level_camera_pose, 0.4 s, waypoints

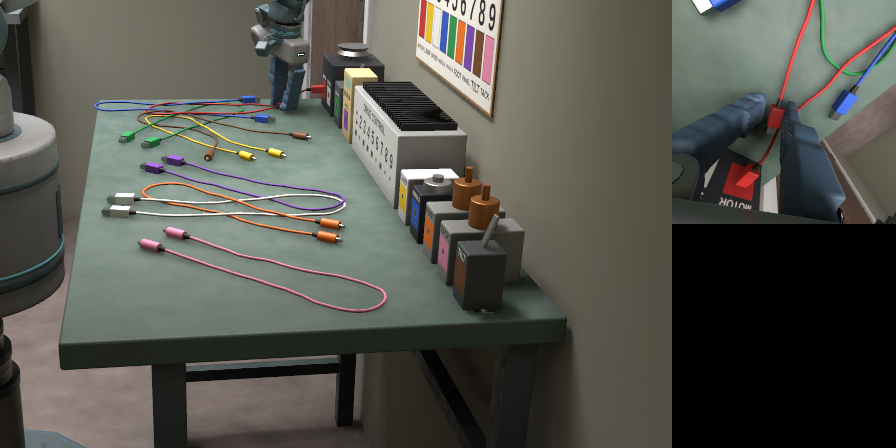R -100 505 2005, -7 99 11, -60 -13 79, 24. Base. Camera 520, 1 36 93, 100 -4 0
R475626751493599511440487579024 B500500500

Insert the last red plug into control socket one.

R475627751492599510440487579000
